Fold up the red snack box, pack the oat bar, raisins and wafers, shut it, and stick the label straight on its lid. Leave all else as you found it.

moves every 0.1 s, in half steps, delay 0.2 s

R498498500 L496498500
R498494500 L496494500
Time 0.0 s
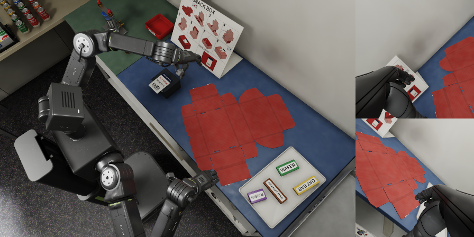C563 R494738297500600500580500561081t513490603i518589604m503590605r489590602l476588586e438726227 L488702404500600500420500440080t513510603i518411604m503410605r489410602l476412586e396659413

R496482500e500484500 L496482500e502486498
R496466500e500468500 L496466500e502468498
R496448502e502452500 L496448500e502454498
R496438502e506446502 L496438500e502448498
R498434502e506444502 L496436502e502446498
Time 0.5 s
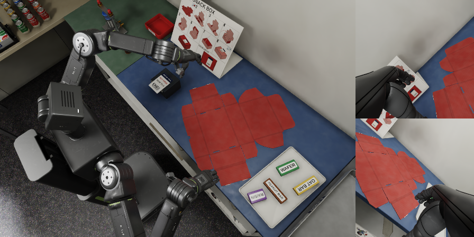C563 R494736297500600500580500561081t513490603i518589604m503590605r489590602l476588586e438724227 L488699404500600500420500440080t513510603i518411604m503410605r489410602l476412586e396657413

R498436500e504442500 L498438502e502446498
R498442500e500444500 L498444502e502446498
R496444500e500446500 L498444500e502446498
R496444500e500446500 L496444500e502446500
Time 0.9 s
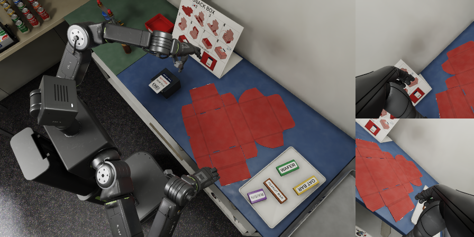C563 R494726297500600500580500561081t513490603i518589604m503590605r489590602l476588586e439715227 L488689404500600500420500440080t513510603i518411604m503410605r489410602l476412586e396648412

R496444500e500444500 L496442500e502446500
R496448500e498446500 L496448500e502446500
R496458500e494448498 L496458500e502448502
R498474502e494464498 L496474500e502466502
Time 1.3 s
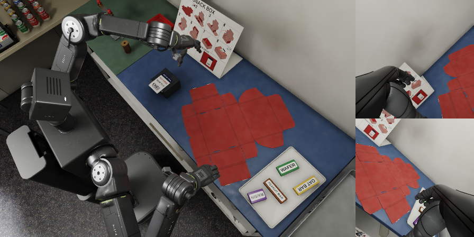C563 R494716297500600500580500561081t513490603i518589604m503590605r489590602l476588586e439706227 L488680404500600500420500440080t513510603i518411604m503410605r489410602l476412586e396639412

Le502482500
L496496502
R498496500
hold
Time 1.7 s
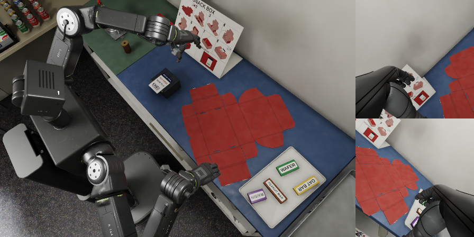C563 R494711297500600500580500561081t513490603i518589604m503590605r489590602l476588586e438699227 L488675404500600500420500440080t513510603i518411604m503410605r489410602l476412586e396633413

hold
hold
B499496500
R496498500 B498488501
B498479503
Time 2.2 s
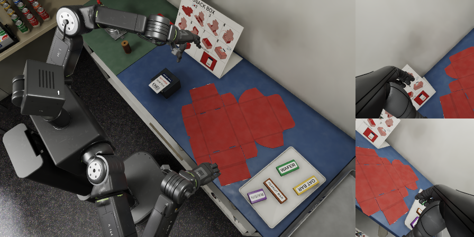C563 R494711297500600500580500561081t513490603i518589604m503590605r489590602l476588586e438699227 L488675404500600500420500440080t513510603i518411604m503410605r489410602l476412586e396632413

B497470504
B495462504
B494456505
B494451506
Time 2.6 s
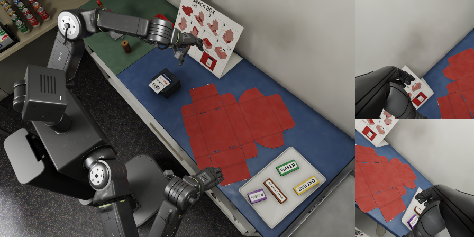C563 R498711291500600500579500561081t513490603i518589604m503590605r489590602l476588586e443699220 L492675399500600500421500439080t513510603i518411604m503410605r489410602l476412586e400632406

B494447506
B493444506
B493443506
B493444506
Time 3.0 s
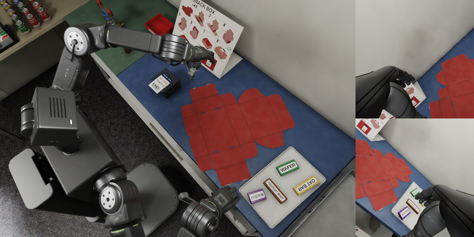C563 R510711274500600500578500562081t513490603i518589604m503590605r489590602l476588586e455699203 L502675382500600500422500438080t513510603i518411604m503410605r489410602l476412586e409632388

B494446506
B494449506
B494454506
B495461505
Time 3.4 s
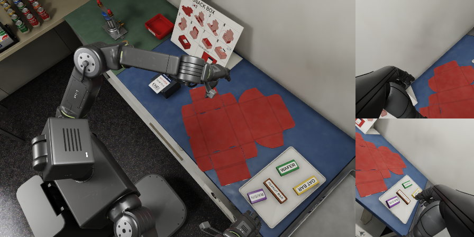C563 R524711255499600500577500564081t513490603i518589604m503590605r489590602l476588586e470699183 L514675362500600500423500436080t513510603i518411604m503410605r489410602l476412586e421632367

B496469503
B497477502
B498485502
hold
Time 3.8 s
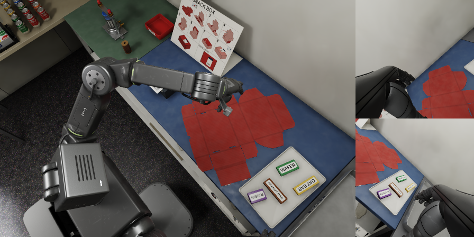C563 R534711242499600500576500565081t513490603i518589604m503590605r489590602l476588586e482699169 L522675349500600500424500435080t513510603i518411604m503410605r489410602l476412586e429632353

hold
hold
hold
hold
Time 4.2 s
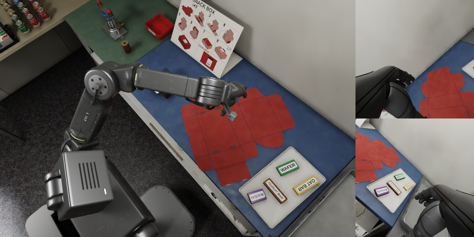C563 R536711240500600500576500565081t513490603i518589604m503590605r489590602l476588586e484699166 L524675347500600500424500435080t513510603i518411604m503410605r489410602l476412586e431632350

hold
hold
hold
hold
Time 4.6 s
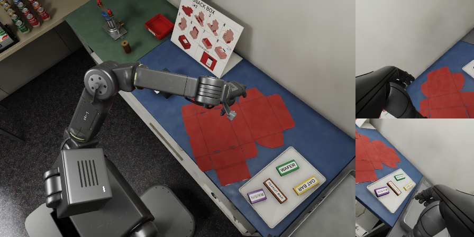C563 R536711240500600500576500565081t513490603i518589604m503590605r489590602l476588586e484699166 L524675347500600500424500435080t513510603i518411604m503410605r489410602l476412586e431632349

Lt504498501i500498499
Lt528480501i501489495m500493499r500498499
Lt547455491i503481490m500483496r499490496l498497498
Lt543433474i504473480m500468486r497480490l495494496
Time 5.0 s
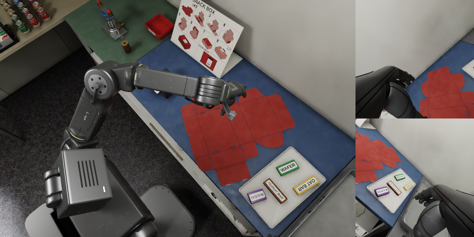C563 R536711240500600500576500565081t513490603i518589604m503590605r489590602l476588586e484699166 L523675347500600500424500435080t514510603i518411604m503410605r489410602l476412586e431632349

Lt512427461m500471483r497478487l492489491
Lt487445468m500485490r497480485l492488488
Lm500493494l495492492
Lt490490494i501496496m500496496r499494494
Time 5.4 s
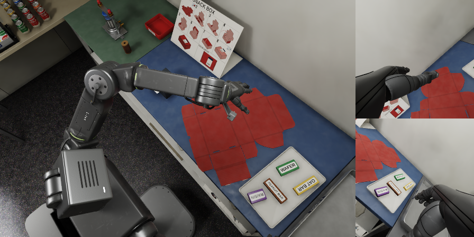C563 R536711240500600500576500565081t513490603i518589604m503590605r489590602l476588586e484699166 L524675347500600500424500435047t567443581i521386589m503379593r487391593l472406582e431632349

Lt494497499l499497497
Rt504502501i500502499 Li501497497l500498498
Rt528520501i501511495m500507499r500503499 Li500498497l500498498
Rt548546491i503519490m500518495r499510496l498503498 Lt499499499i500498497l500498498
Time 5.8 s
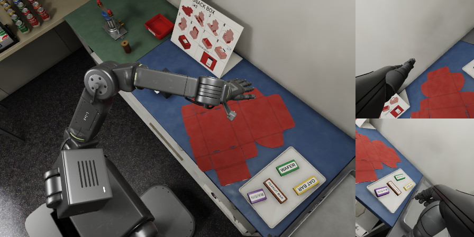C563 R536711240500600500576500565081t513490603i518589604m503590605r489590602l476588586e484699166 L524675347500600500424500435024t549414563i522382584m503372586r485379582l467398574e431632349

Rt544567474i504527480m500527490r497520490l495506496 Ll499498498
Rt512573461m500525487r497522487l492511491 Ll499498498
Rt486554468m500520486l492512488
Rt481529483r499508493l495508492 Ll500499499
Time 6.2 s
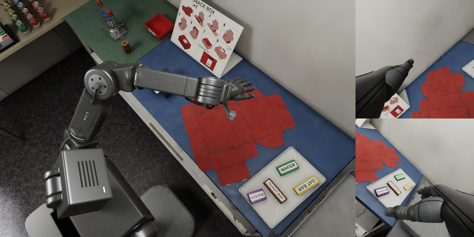C563 R536711240500600500576500565063t562532595i520607594m503608601r488601598l474590585e484699166 L524675347500600500424500435024t547413562i522381584m503371586r485378582l467396571e431632349

Rt488511494i501504496m501506494r499507493 Ll500501501
Rt495504498r499506494l499503497
Rt497502499i501503497l500502498
R498502500502500500500t498501500i500502497l500502498
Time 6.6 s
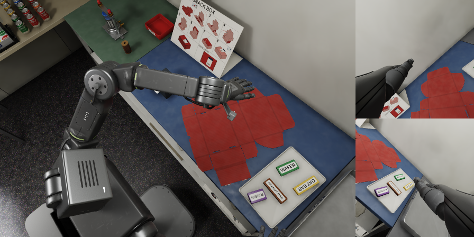C563 R536711240500600500576500565025t550585564i522617586m503628587r486618586l467601575e484699166 L524675347500600500424500435024t546413562i522381584m503371586r485378582l466396570e431632349

R500506502504502502500t499501500i500502497l500502498e500506502
R502512504506504506500l499502498e504516504
R504518508508506508500l499502498e508524508
R506524512510506510500e510530510
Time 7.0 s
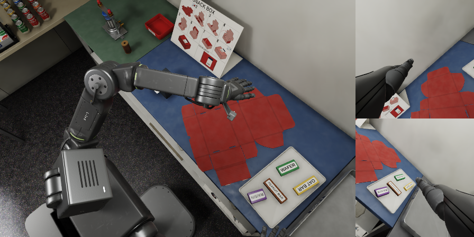C563 R536712240499600501576500565024t547587563i522619584m504629585r485622582l467603572e484700166 L524675347500600500424500435024t546413562i522381584m503371586r485378582l466397571e431632349

R507532518512506512500e512536512
R507538526516506516500l500499501e516542516
R507544534517508519500e519548523
R507548542517506521500e523554527
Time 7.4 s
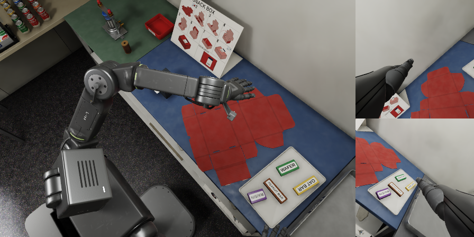C563 R537716242494600506578501563024t546587562i522619584m504629585r485622582l466605570e485704168 L524675347500600500424500435024t546413562i522381584m503371586r485378582l466397571e431632349

R507552552517506521500e527556533
R504556564517504523500e533558541
R500556576517502523500e539556549
R497556588515498524500e544554555
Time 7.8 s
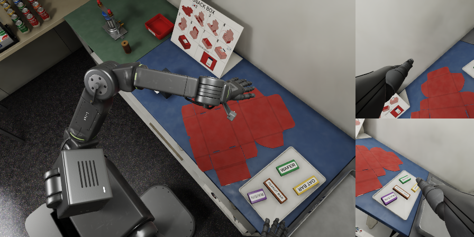C563 R539724248482597516580505560024t546587562i522619584m504629585r485622582l466603571e489712172 L524675347500600500424500435024t546413562i522381584m503371586r485378582l466397571e431632349

R491556600513496522500e550550561
R487554608509494522500e554546568
R481550615505492520500e558538574
R475544619502488516500e562530580
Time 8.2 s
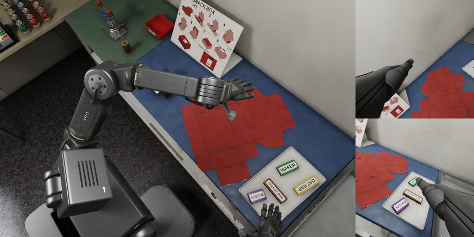C563 R538733262469592524579511561024t546587562i522619584m504629585r485622582l466603571e496721180 L524675347500600500424500435024t546413562i522381584m503371586r485378582l466397571e431632349

R471540619500486514500e562520582
R467538617496486510500e564510582
R465534611492486506500e564498582
R465532601488486500500e562486580
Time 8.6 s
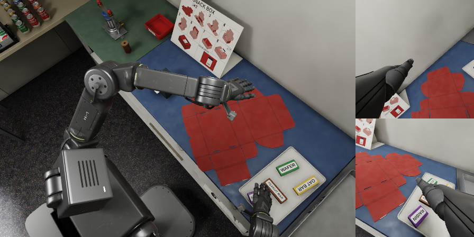C563 R535741281458588523573518565024t546587562i522619584m504629585r485622582l466603571e506726193 L524675347500600500424500435024t546413562i522381584m503371586r485378582l466397571e431632349

R467530591484486496500e560474578
R472530579482488491500e556466574
R480530565480490487500e552458568
R489528552478492485500e546454561
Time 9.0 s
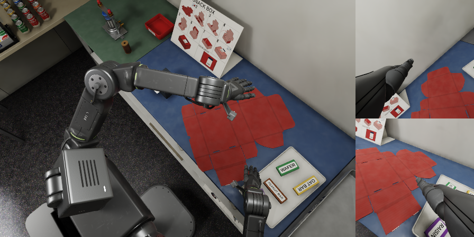C563 R529747299454588513567525570024t546587562i522619584m504629585r485622582l466603571e516725206 L524675347500600500424500435024t546413562i522381584m503371586r485378582l466397571e431632349

R497526538479494481500e540452555
R503524526479496479500e537448549
R510522516479496479500e531450543
R516518510481498479500e527448537
